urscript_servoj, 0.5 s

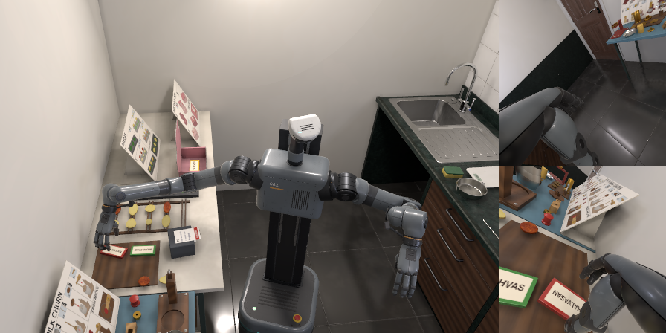R joints -12 56 44 75 72 -77 -39, 351 -744 82, -1 0 -100, 100 -3 -1, 71, tips 17 3 124, 28 90 125, 6 90 125, -17 91 121. L joints -18 67 45 133 76 -89 22, 420 437 290, 0 0 -100, -100 0 0, 96, tips 17 13 122, 29 -106 123, 6 -107 125, -18 -107 121. Torso joints 589. Base. Camera 1425 108 1475, -77 -17 -61, -23 97 3
servoj([-0.2053, 0.9788, 0.7632, 1.3031, 1.2507, -1.3410, -0.6759]) # right
rq_move(67) # right
set_thumb([0.017, 0.003, 0.124]) # right
set_index([0.028, 0.090, 0.125]) # right
set_middle([0.006, 0.090, 0.125]) # right
set_ring([-0.017, 0.091, 0.121]) # right
servoj([-0.3217, 1.1701, 0.7935, 2.3293, 1.3330, -1.5596, 0.3807]) # left
rq_move(0) # left
set_thumb([0.017, 0.013, 0.122]) # left
set_index([0.029, -0.106, 0.123]) # left
set_middle([0.006, -0.107, 0.125]) # left
set_ring([-0.018, -0.107, 0.121]) # left
set_torso([0.589])
set_base([0.000, 0.000, 0.0000])

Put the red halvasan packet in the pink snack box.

servoj([-0.1719, 0.9258, 0.7055, 1.2374, 1.2267, -1.2573, -0.7409]) # right
set_index([0.028, 0.091, 0.125]) # right
servoj([-0.3220, 1.1694, 0.7944, 2.3296, 1.3331, -1.5600, 0.3801]) # left
set_base([0.000, 0.000, 0.0002])
